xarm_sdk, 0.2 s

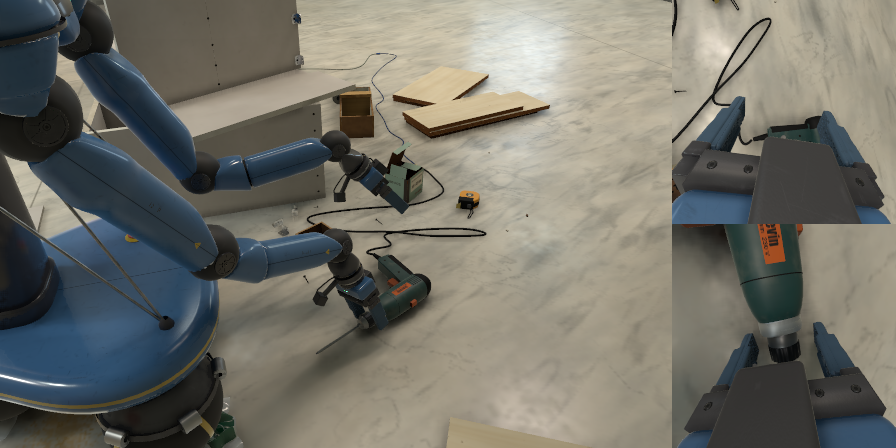R 574 -13 35, 32 -11 -94, 42 -87 25, 72. L 707 202 214, 66 -7 -75, 5 -99 14, 94. Camera 292 -892 921, 19 81 -56, 97 -25 -4
right.set_servo_cartesian([573.7, -13.0, 35.2, 165.2, -13.4, 29.2])
right.set_gripper_position(651)
left.set_servo_cartesian([707.4, 202.0, 214.1, 169.3, -40.4, 10.1])
left.set_gripper_position(850)

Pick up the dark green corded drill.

right.set_servo_cartesian([573.8, -13.2, 33.7, 165.2, -13.4, 29.2])
left.set_servo_cartesian([707.4, 202.0, 213.9, 169.3, -40.4, 10.1])
